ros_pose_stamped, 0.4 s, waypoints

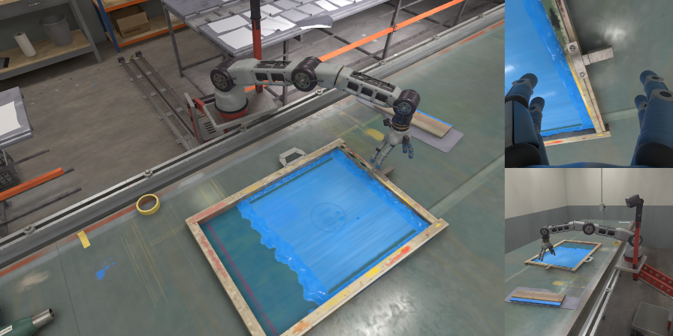R 970 421 134, 11 -2 -99, 12 99 0, 126, tips 18 -74 146, 18 74 147, -18 74 146, -18 -74 147. Base. Camera 1572 -414 1097, -63 24 -74, 42 91 -6
pose: {position: {x: 0.9702, y: 0.4207, z: 0.1340}, orientation: {x: 0.058, y: 0.997, z: -0.005, w: 0.053}}
gripper: {position: 0.1261}
thumb: {thumb_x: 0.0184, thumb_y: -0.0744, thumb_z: 0.1463}
index: {index_x: 0.0184, index_y: 0.0742, index_z: 0.1468}
middle: {middle_x: -0.0184, middle_y: 0.0738, middle_z: 0.1465}
ring: {ring_x: -0.0184, ring_y: -0.0737, ring_z: 0.1470}
base: {forward: 0.0000, left: 0.0000, turn_left: 0.000}

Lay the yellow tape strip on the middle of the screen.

pose: {position: {x: 0.9700, y: 0.4209, z: 0.1342}, orientation: {x: 0.058, y: 0.997, z: -0.005, w: 0.054}}
thumb: {thumb_x: 0.0184, thumb_y: -0.0748, thumb_z: 0.1461}
index: {index_x: 0.0184, index_y: 0.0741, index_z: 0.1469}
middle: {middle_x: -0.0184, middle_y: 0.0736, middle_z: 0.1469}
ring: {ring_x: -0.0184, ring_y: -0.0736, ring_z: 0.1471}
base: {forward: 0.0001, left: -0.0002, turn_left: -0.242}
